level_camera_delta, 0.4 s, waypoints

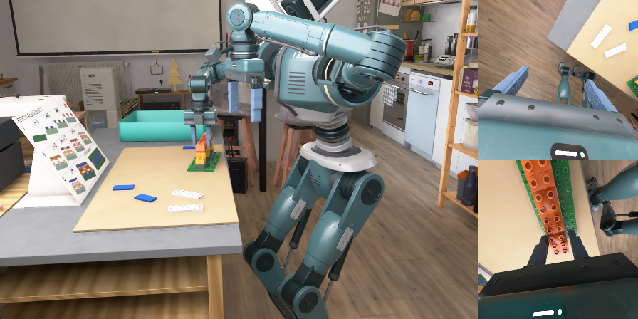R -140 391 1504, 0 100 0, 100 0 -9, 40. L 9 185 998, -1 100 0, -42 -1 91, 110. Base. Camera 487, 0 29 96, 100 2 0

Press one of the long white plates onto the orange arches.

R498472465499515500504 L500500500
